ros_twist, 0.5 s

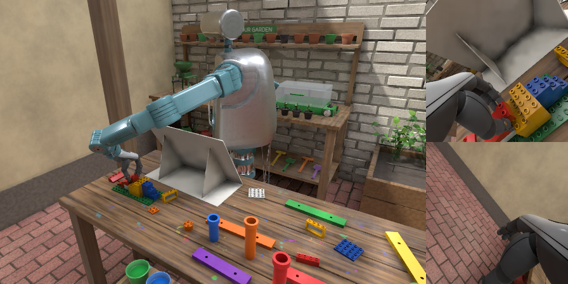R 98 -581 218, 1 -1 -100, 97 -26 1, 96, tips 15 -12 123, 21 106 124, 4 106 125. L 461 345 76, -1 -2 -100, 47 88 -2, 25, tips 15 -27 124, 24 -67 125, 6 -67 125. Base. Camera 34 1312 654, 8 -91 -40, -100 -8 -2

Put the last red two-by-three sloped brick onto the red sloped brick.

right_twist: {linear: {x: 0.000, y: 0.000, z: 0.000}, angular: {x: 0.00, y: 0.00, z: 0.00}}
right_gripper: {position: 0.096}
right_thumb: {thumb_x: 0.000, thumb_y: 0.000, thumb_z: 0.000}
right_index: {index_x: 0.000, index_y: 0.000, index_z: 0.000}
right_middle: {middle_x: 0.000, middle_y: 0.000, middle_z: 0.000}
left_twist: {linear: {x: 0.001, y: 0.000, z: -0.015}, angular: {x: 0.00, y: 0.00, z: 0.00}}
left_gripper: {position: 0.010}
left_thumb: {thumb_x: 0.000, thumb_y: 0.000, thumb_z: 0.000}
left_index: {index_x: 0.000, index_y: 0.000, index_z: 0.000}
left_middle: {middle_x: 0.000, middle_y: 0.000, middle_z: 0.000}
cmd_vel: {linear: {x: 0.000, y: 0.000}, angular: {z: 0.000}}
